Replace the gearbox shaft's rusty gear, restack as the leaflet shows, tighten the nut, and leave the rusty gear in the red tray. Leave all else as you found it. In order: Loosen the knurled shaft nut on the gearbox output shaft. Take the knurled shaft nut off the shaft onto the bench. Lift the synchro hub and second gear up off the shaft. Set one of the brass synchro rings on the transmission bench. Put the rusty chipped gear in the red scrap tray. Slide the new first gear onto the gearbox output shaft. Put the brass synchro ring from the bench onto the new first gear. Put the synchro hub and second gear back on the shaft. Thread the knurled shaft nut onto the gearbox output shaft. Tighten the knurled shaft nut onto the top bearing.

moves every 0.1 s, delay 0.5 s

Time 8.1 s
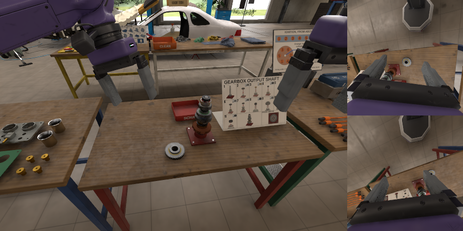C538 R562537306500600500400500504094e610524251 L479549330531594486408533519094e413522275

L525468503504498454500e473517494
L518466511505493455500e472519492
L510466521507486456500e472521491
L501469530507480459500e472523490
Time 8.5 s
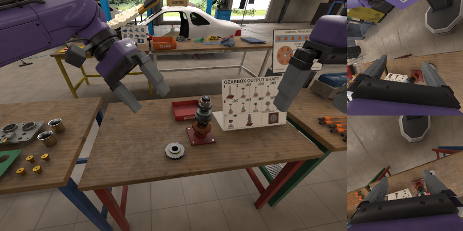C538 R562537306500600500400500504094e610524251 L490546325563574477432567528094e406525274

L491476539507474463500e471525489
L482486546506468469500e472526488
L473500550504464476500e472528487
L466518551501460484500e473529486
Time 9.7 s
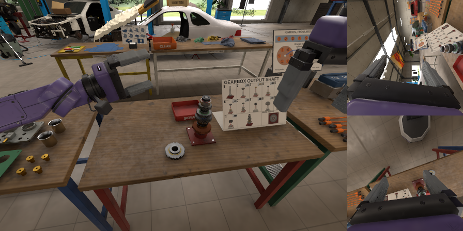C538 R562537306500600500400500504094e610524251 L484540354585489551493595531094e381547264

L488524490508504536500e497507497
L483524495503505538500e501499502
L477527499494502537500e505490507
L473529500485499535500e509483512
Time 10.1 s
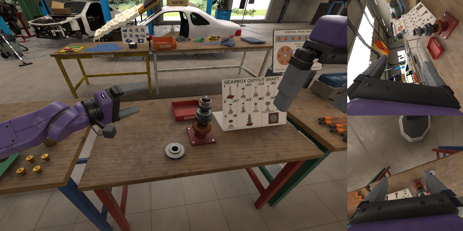C538 R562537306500600500400500504094e610524251 L474564355570516570462591517094e375557259

L471527498478495530500e512478515
L472522494476493527500e514476516
L474517488475493523500e515476515
L477512484475493521500e516477515
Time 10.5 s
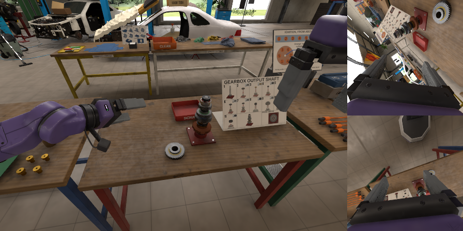C538 R562537306500600500400500504094e610524251 L469573352561539569430567524094e374560258

L480507480476494519500e516478514
L484502477477495517500e517479514
L487499476478495515500e516481513
L490496475479495513500e516483512
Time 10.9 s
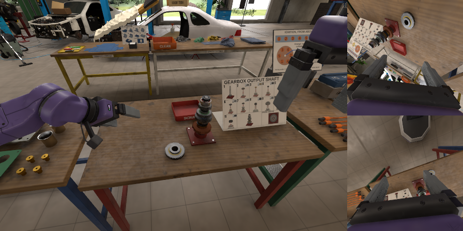C538 R562537306500600500400500504094e610524251 L460581351539571559410544507094e376555262

L493494475480495511500e515484511
L496493476482496509500e514486510
L498492478484497507500e513488509
L499492480485497506500e512490508
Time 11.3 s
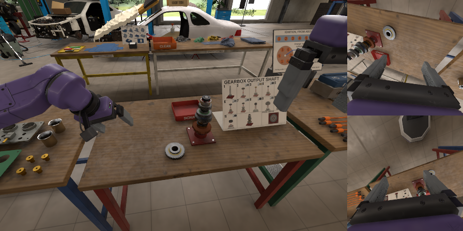C538 R562537306500600500400500504094e610524251 L454584344520590539403524493094e381548266

L500492482487497505500e511491507
L501492484489498504500e509492505
L501493487492499503500e507494504
L501494490494499502500
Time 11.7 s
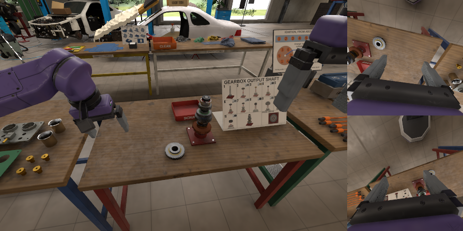C538 R562537306500600500400500504094e610524251 L451582336507598519402510484094e386543270

L501496494496499501500
hold
hold
hold
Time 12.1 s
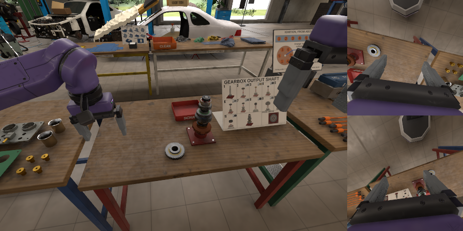C538 R562537306500600500400500504094e610524251 L452580330502600505402503481094e389540272

hold
R498501500 L500500499
R496503500499502501500
R492507501497504503500
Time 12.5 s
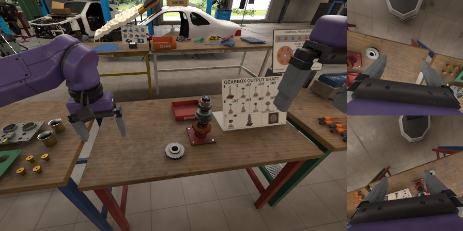C538 R562537306500600500400500504094e610524251 L452578328500600500402500480094e391538272

R488511503495506504500
R484514504494508505500e498501508
R480518506493510506500e497501509
R476521507492512508500e497502511
R471524509491514509500
R467528511491516511500
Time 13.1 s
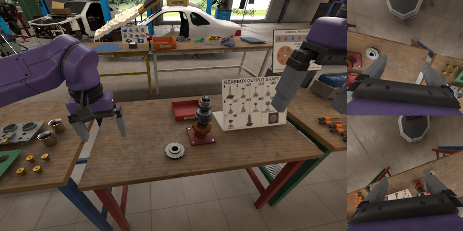C538 R561538306499600499400499505094e610524252 L452578328500600500402500480094e391538272

R463531515491518512500
R459534518490520513500
R455537521490521513500
R452540524491522514500
